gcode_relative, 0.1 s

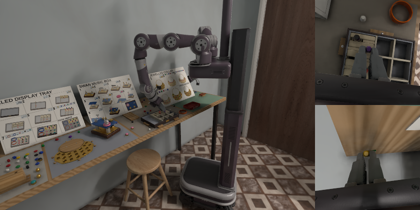R 332 -476 56, 71 -14 -69, 19 98 -1, 11. L 317 179 52, -26 -51 -82, -89 45 0, 11. Base. Camera -114 1151 497, 41 -84 -36, -91 -41 -7

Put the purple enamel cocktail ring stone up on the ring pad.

T1 G91 G1 X0.0 Y0.0 Z0.0 A0.0 B0.0 C0.0 S0.0
T2 G91 G1 X0.0 Y-0.4 Z-1.8 A0.0 B0.0 C0.0 S0.1
